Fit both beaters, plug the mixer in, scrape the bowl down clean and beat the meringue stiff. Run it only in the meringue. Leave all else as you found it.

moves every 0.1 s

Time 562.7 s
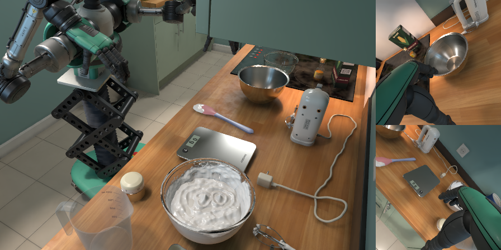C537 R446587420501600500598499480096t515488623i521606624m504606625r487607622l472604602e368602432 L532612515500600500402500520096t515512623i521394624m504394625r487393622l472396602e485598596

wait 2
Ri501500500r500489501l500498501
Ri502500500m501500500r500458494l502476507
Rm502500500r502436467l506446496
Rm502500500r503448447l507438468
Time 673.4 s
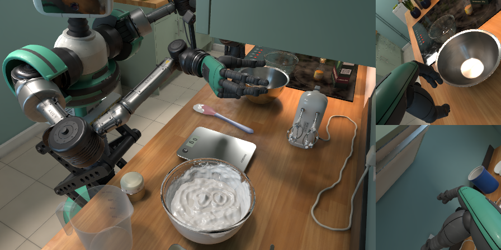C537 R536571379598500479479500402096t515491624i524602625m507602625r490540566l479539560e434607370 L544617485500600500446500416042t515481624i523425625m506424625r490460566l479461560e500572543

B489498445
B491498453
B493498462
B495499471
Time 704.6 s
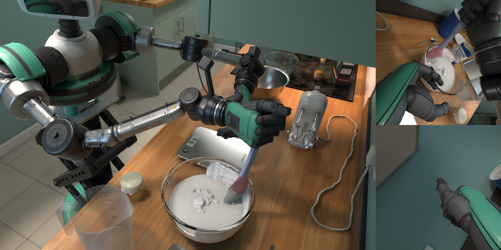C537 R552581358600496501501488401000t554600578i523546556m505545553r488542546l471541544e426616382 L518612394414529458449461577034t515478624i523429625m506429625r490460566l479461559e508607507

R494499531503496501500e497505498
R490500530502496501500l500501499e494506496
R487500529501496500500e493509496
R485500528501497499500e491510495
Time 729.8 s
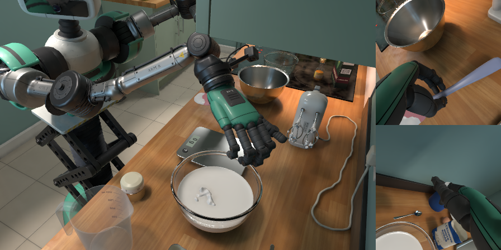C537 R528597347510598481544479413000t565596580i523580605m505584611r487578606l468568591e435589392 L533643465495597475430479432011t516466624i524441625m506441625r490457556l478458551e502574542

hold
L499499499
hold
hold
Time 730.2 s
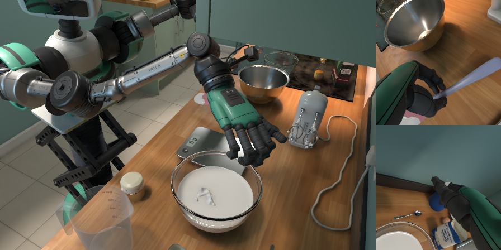C537 R528597347510598481544479413000t565596580i523580605m505584611r487578606l468568591e435589392 L533642465495597475430479432011t516466624i524441625m506441625r490457556l478458551e503574542

hold
L500509500
L500518500e505514501
L500520501
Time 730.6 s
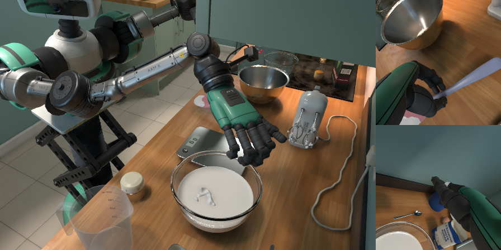C537 R528597347510598481544479413000t565596580i523580605m505584611r487578606l468568591e435589392 L533646464495597475430478432011t516466624i524441625m506441625r490457556l478458551e504576542

L500516501
L499512500
L499509500
L500505500
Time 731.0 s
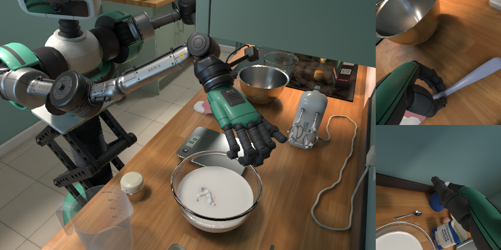C537 R528597347510598481544479413000t565596580i523580605m505584611r487578606l468568591e435589392 L533652465495597475430479432011t516466624i524441625m506441625r490457556l478458551e505579541

hold
hold
hold
Lt501488496i499505498m500506497
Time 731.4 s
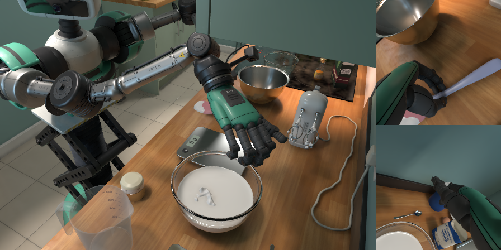C537 R528597347510598481544479413000t565596580i523580605m505584611r487578606l468568591e435589392 L533653465495597474430478432011t516466624i524441625m506441625r490457556l478458551e505579541

Lt501500500i500501500m500501500
Lt500501500i500499500m500499500
Lt500501500i500498500m500498500
Lt500502500i500497500m500497500
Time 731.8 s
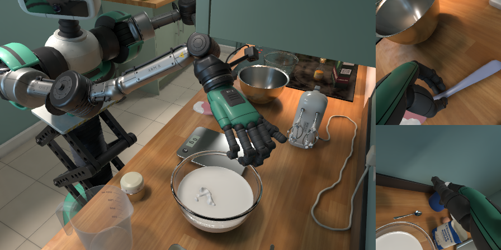C537 R528597347510598481544479413000t565596580i523580605m505584611r487578606l468568591e435589392 L533653465495597474430478432013t516468624i524440625m506440625r490457556l478458551e505579541

Lt500503500i500496500m500496500
Lt499507500i500493500m500493500r500501502l500501501
Lm500493500r500502506l501502505
Li500495501r500502505l500502504
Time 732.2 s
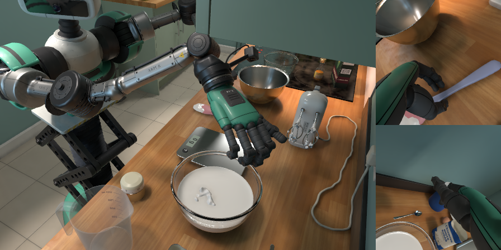C537 R528597347510598481544479413000t565596580i523580605m505584611r487578606l468568591e435589392 L533653465495597474430478432025t516474624i524434625m507433625r490458558l478459552e505579541

Lr500503505l500502506
L499497500r500502503l500501504
L499493500r500501503l501500504
L500485500t500506501i500494500m500495501l501500502
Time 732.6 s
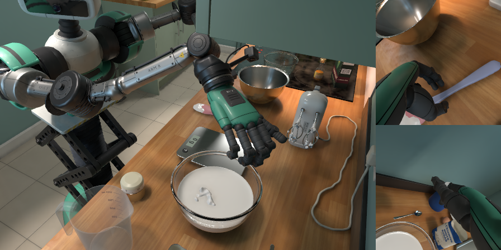C537 R528597347510598481544479413000t565596580i523580605m505584611r487578606l468568591e435589392 L533652465495597474430478432029t515475624i524431626m507431625r490461563l478461558e505579541

L500474500t500511501i500489500m500489501r500500502
L504468500497503498500t500511500r500499501l500500501
L512468499492507493500r500499501e492495518
L519474499488511489500r500499501
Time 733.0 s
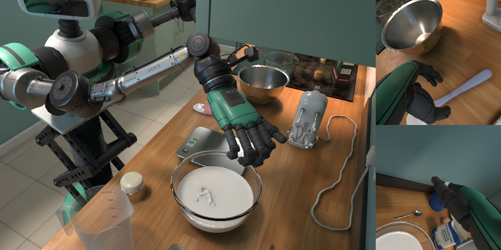C537 R528597347510598481544479413000t565596580i523580605m505584611r487578606l468568591e435588392 L535639464498595469426478437051t515486624i524421626m507420626r490460565l479461560e502577546

L524483498485514487500
L526489496483515486500
R500500500 L525490494482515485500
L522487490481515486500
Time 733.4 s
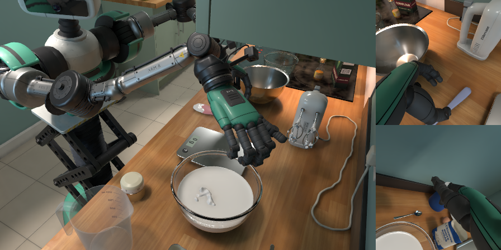C537 R528597347510598481544479413000t565596580i523580605m505584611r487578606l468568591e435589392 L547633461507584447410482460052t515487624i524420626m507420626r490460566l479461560e498584559

L518484486480516488500
L515482483480516490500
L510480478479515491500
L503478473478515492500
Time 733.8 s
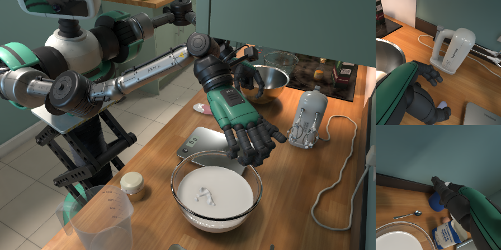C537 R528597347510598481544479413000t565596580i523580605m505584611r487578606l468568591e435589392 L553624452503564423402488487052t515487624i524420626m507420626r490460566l479461560e495590566

L496477467477515494500
L487477463478515496500e506498490
L479479460481514498500
L472481459483512499500
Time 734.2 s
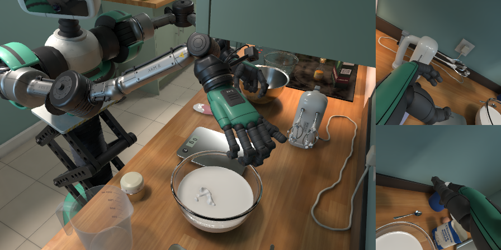C537 R528597347510598481544479413000t565596580i523580605m505584611r487578606l468568591e435588392 L547614436487538408401494512052t515487624i524420626m507420626r490460566l479461560e497590562

L467485460485510500500
L464487463487508500500
L461490464489507501500
L459492465491506501500e511528479
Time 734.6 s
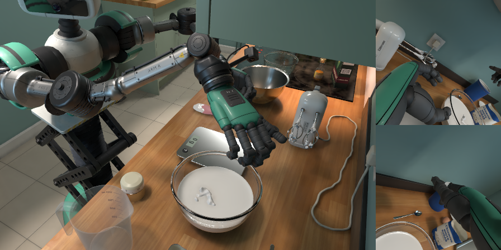C537 R528597347510598481544479413000t565596580i523580605m505584611r487578606l468568591e435589392 L531607420475519405403497525052t515487624i524420626m507420626r490460566l479461560e503597554

L457494467492506501500e510533476
L457497468493505501500e507539474
L456498469493504501500e505541470
L455498470494504501500e501542467
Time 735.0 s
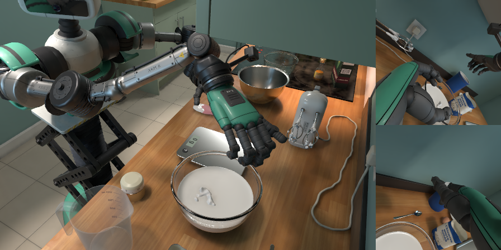C537 R528597347510598481544479413000t565596580i523580605m505584611r487578606l468568591e435588392 L512605406467509406406499533052t515487624i524420626m507420626r490460566l479461560e506612543

L454500470494504501500e497544463
L459498473495503501500e493540464
L466500478496503501500e491534469
L477500485497502500500
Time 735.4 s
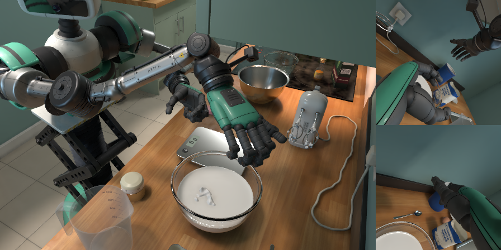C537 R528597347510598481544479413000t565596580i523580605m505584611r487578606l468568591e435589392 L494604395462501407407499538052t515487624i524420626m507420626r490460566l479461560e503629528

L490500494
L498499499
hold
hold
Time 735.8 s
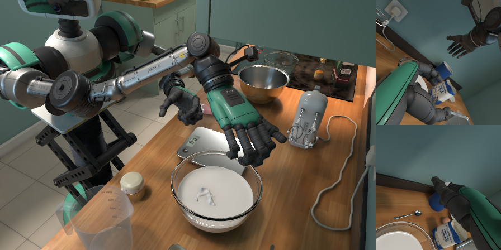C537 R528597347510598481544479413000t565596580i523580605m505584611r487578606l468568591e435589392 L492604393462500408408500538052t515487624i524420626m507420626r490460566l479461560e503631525

Rt502498501i500501502 L499500500
Rt511479514i499506511m500503504r500501502l500501501
Rt506448533i499516518m499508508r500508509l501505507
Rt479420542i498519516m499514511r501518514l502517514
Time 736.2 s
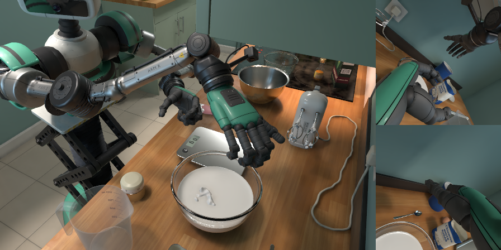C537 R528597347510598481544479413000t574577593i522588617m505587615r486581609l469570593e435589392 L491604393462500408408500538052t515487624i524420626m507420626r490460566l479461560e503631525

Rt444412530i498515508m499519510r501521513l502532510
Rt446439513r501517507l502532502
Rt465467500i500504500l502517497
Rt486488497i500503500r500506500
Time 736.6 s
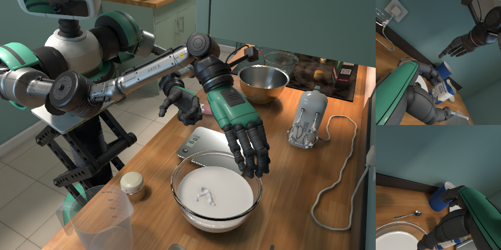C537 R528597347510598481544479413096t520492624i521604625m504606625r487604622l471605602e435589392 L491604393462500408408500538052t515487624i524420626m507420626r490460566l479461560e503631525

Rt494496499
Rr500502500
Rt499499500 B501499503
B503498512
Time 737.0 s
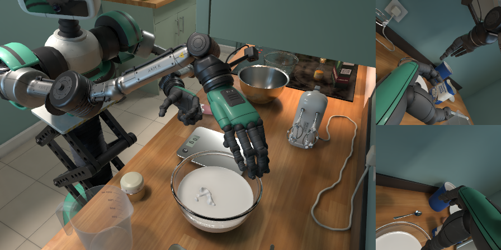C537 R528597348510598481544479413096t515488623i521604625m504606625r487607622l473601604e435589392 L492604393462500407407500538052t515487624i524420626m507420626r490460566l479461560e503631526

B505496525
L501500500 B508493538
B510491549
B513489558
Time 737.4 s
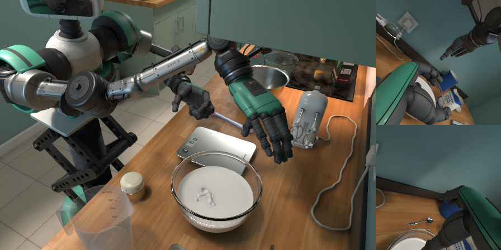C537 R543597359512598482553479418096t515487623i521604625m504606625r487607622l473601604e446589393 L502604400472500404404500528052t515487624i524420626m507420626r490460566l479461560e499631533

B515488566
B516487572
B516487575
B516487576
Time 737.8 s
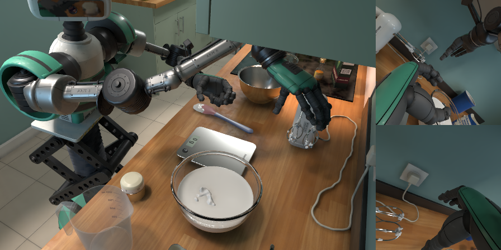C537 R569597384515598485569479431096t515487623i521604625m504606625r487607622l473601604e467589398 L520604416493500400400500507052t515487624i524420626m507420626r490460566l479461560e489631546

B516488574
B515488569
B514489562
B512490554
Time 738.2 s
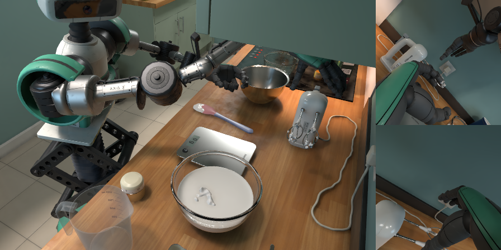C537 R589597415518598489582479447096t515487623i521604625m504606625r487607622l473601604e486589407 L535604436514500401401500486052t515487624i524420626m507420626r490460566l479461560e477631556

B509492544
B506494532
B504497519
hold
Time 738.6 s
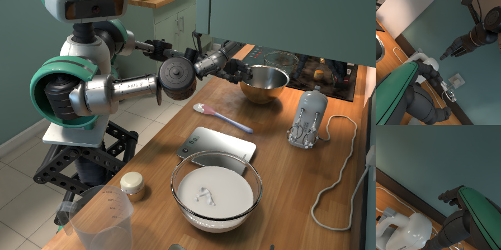C537 R596597432519598490587479456096t515487623i521604625m504606625r487607622l473601604e495589413 L540604447524500403403500476052t515487624i524420626m507420626r490460566l479461560e470631560

hold
hold
hold
hold
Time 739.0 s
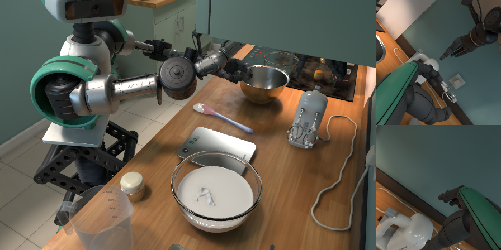C537 R596597432519598491587479456096t515487623i521604625m504606625r487607622l473601604e495589413 L540604447524500403403500476052t515487624i524420626m507420626r490460566l479461560e470631560

hold
R500509501
R501519501
R502528500
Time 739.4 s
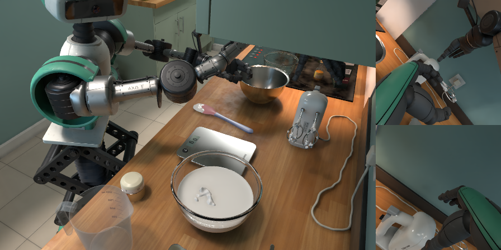C537 R596601432519598491587479456096t515487623i521604625m504606625r487607622l473601604e495592411 L540604447524500403403500476052t515487624i524420626m507420626r490460566l479461560e470631560

R502532501
R502533501
R502529501500501501500
R501521501
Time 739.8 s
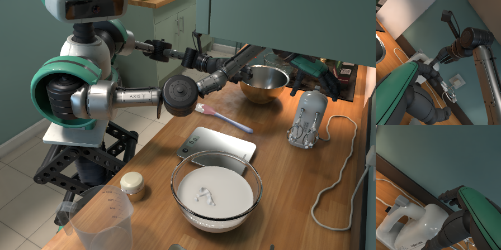C537 R597615432518598490587479455096t515487623i521604625m504606625r487607622l473601604e496600409 L540604447524500403403500476052t515487624i524420626m507420626r490460566l479461560e470631560

R499513501500500500500
R499506500
hold
hold
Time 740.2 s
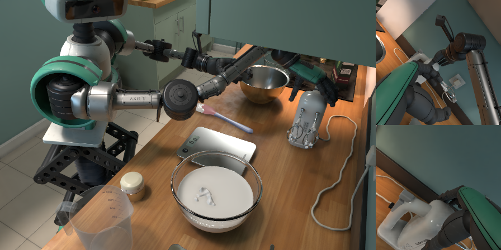C537 R597619432518598490587479455096t515487623i521604625m504606625r487607622l473601604e496603408 L540604447524500403403500476052t515487624i524420626m507420626r490460566l479461560e470631560

Rt500505501i500498500m500496500r500497500l500496502
Rt500507501i500496500m500494500r500495500l500495503
Ri500497500m500494500l500495503
Rt500506501i500504499m500494500r500495500l500495502
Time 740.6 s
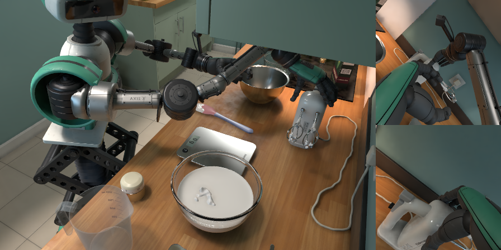C537 R597618432518598490587479455092t515493624i521599626m504601625r487602622l473596607e496603408 L540604447524500403403500476052t515487624i524420626m507420626r490460566l479461560e470631560

Rm500494501r500495500
Rm500494501r500495500l500495502
Rm500499500r500495500l499495501
Rt500500499r500495500
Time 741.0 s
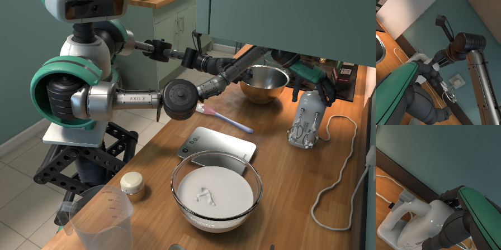C537 R597619432518598490587479455088t515497625i521603625m504597626r488596622l473588609e496603409 L540604447524500403403500476052t515487624i524420626m507420626r490460566l479461560e470631560

Rt500503500r500495500l500497500
Rt500504500r500501500l500497499
Rt500504500r500501500l500496500
Rt500503500l500496500
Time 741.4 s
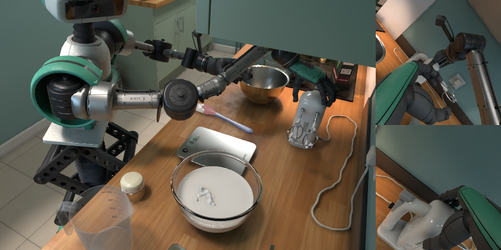C537 R597619432518598490587479455085t515501625i521603625m504598625r487596622l473583609e496603408 L540604447524500403403500476052t515487624i524420626m507420626r490460566l479461560e470631560

Rt500503500l500495500
Rt500503500
Rt500503500l500496500
Rt500503500l500495500
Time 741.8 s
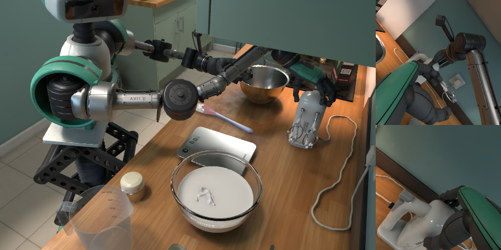C537 R597619432518598490587479455082t515504625i521603625m504598625r487596621l472579609e496603408 L540604447524500403403500476052t515487624i524420626m507420626r490460566l479461560e470631560

Rt500503500l500495500
Rt500503500l500495500
Rt500508500i500496501m500497500r500499500l500512500
Rt501528497i500485503m500491500r500496500l501521497
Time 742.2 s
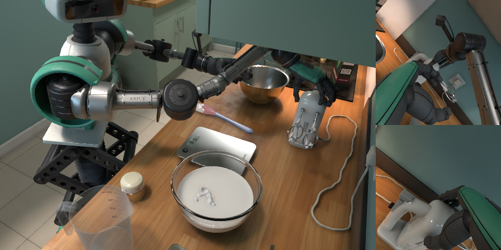C537 R597618432518598490587479455079t515506625i521603625m504598625r487596621l471577610e496603408 L540604447524500403403500476052t515487624i524420626m507420626r490460566l479461560e470631560

Rt503546490i500475504m500485500r500493501l501518497
Rt504550485i499474502m500482499r500491501l501509497
Rt504551484i499473502m500479499l500501500
Rt504551483i499472500m501478498l500498501
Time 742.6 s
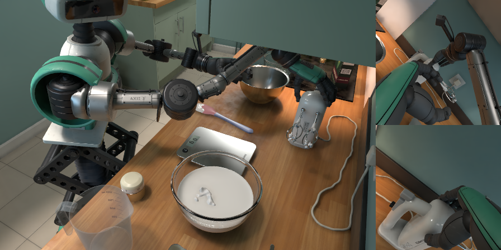C537 R597618433518598490587479455072t516510625i521597627m503597625r487596622l472596607e496602409 L540604447524500403403500476052t515487624i524420626m507420626r490460566l479461560e470631560

hold
Rr501491500
hold
hold
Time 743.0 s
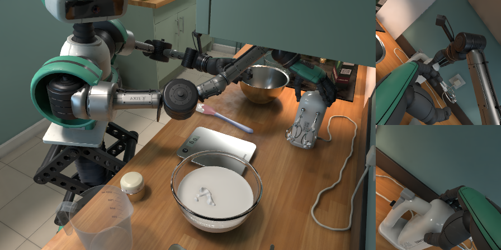C537 R597618432518598490587480455072t517510625i521597626m504597625r487595621l472593608e496602409 L540604447524500403403500476052t515487624i524420626m507420626r490460566l479461560e470631560

Rt501550483
hold
Rt499529495i500485502m501488500r501495500
Rt500503500i500499500m500499500r500499500
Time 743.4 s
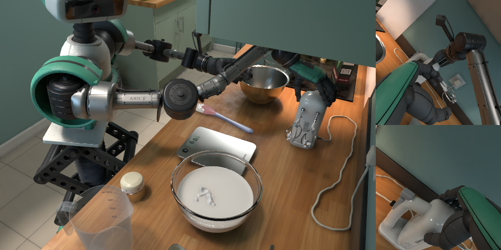C537 R597618432518598490587479455072t517510625i521597626m504597625r487595621l472593608e496602409 L540604447524500403403500476052t515487624i524420626m507420626r490460566l479461560e470631560

Rt500499500i500501500m500501500r500501500l500501500
Rt500499500i500501500m500501500r500502500l500502499
Rt500499499i500501500m500502500r500502500l500503499
Rt500498500i500501500m500502500r500502500l500504498
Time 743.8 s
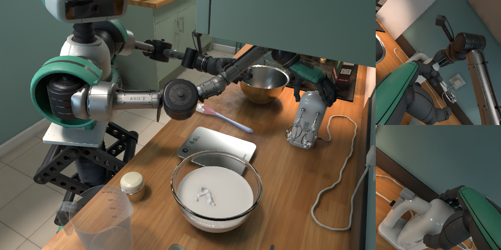C537 R597619432518598490587479455077t517508625i521600626m504600625r487598621l473593608e496602409 L540604447524500403403500476052t515487624i524420626m507420626r490460566l479461560e470631560

Rt499493499i500504499m500507500r500507500l499507497
Rt499486499i500505498l499510495
Rt498484499i500505498r500506500
Rt499489500i500503499m500501500r500503500
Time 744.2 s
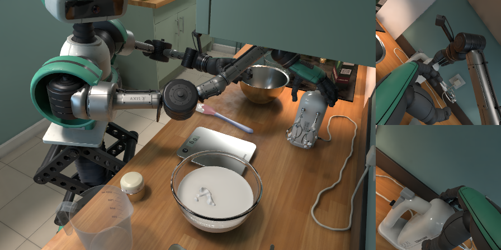C537 R597619432518598490587479455096t516495624i521605624m504607625r487605621l472603603e496603409 L540604447524500403403500476052t515487624i524420626m507420626r490460566l479461560e470631560

Rt499496500i500501500l500501500
Rl500498501
R500500499r501499500
R501502498500501500500r501498500
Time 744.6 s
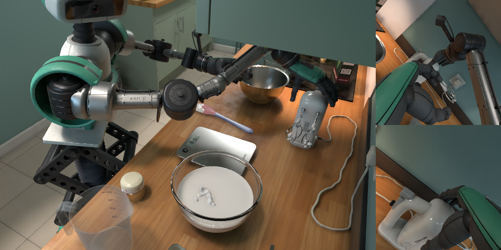C537 R597619432518598490587479455096t515491624i521606624m504607625r487606621l472602603e496603408 L540604447524500403403500476052t515487624i524420626m507420626r490460566l479461560e470631560

R502504498500502500500m500498500r500497500
R502504498500503500500m500497500
R502503498m500496500
Ri500499500r500499500
